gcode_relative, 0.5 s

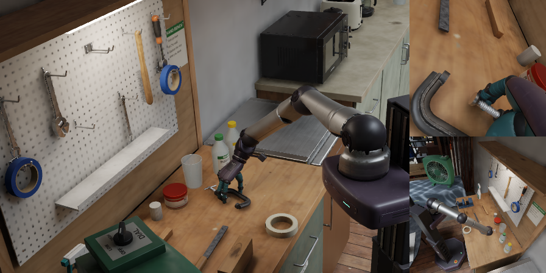R 295 -530 16, 4 2 -100, 93 36 4, 67, tips 15 4 125, 22 88 128, 7 84 125, -10 40 59, -21 40 54. Camera 785 1158 1213, -21 -86 -47, -96 28 -9

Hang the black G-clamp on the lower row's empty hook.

G91 G1 X2.1 Y0.5 Z20.0 A0.0 B0.0 C0.0 S0.0
M100 (thumb) 0.9 8.1 -6.3
M100 (index) -0.4 -12.5 -5.1
M100 (middle) -0.9 -6.8 -0.6
M100 (ring) 0.1 0.8 -1.0
M100 (little) -0.5 1.2 -1.8
